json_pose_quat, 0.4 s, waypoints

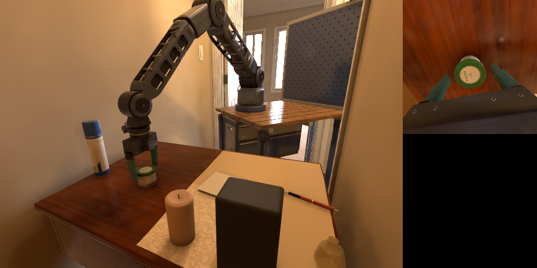R 861 384 55, 0 0 -100, -71 -71 0, 94. Camera 855 1004 361, -30 -90 -31, -94 33 -5
{"arm": {"position": [0.861, 0.384, 0.055], "rotation": [0.001, -0.924, 0.383, 0.000], "gripper": 0.094}}

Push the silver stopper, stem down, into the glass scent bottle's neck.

{"arm": {"position": [0.839, 0.413, 0.085], "rotation": [-0.001, -0.924, 0.383, 0.000]}}
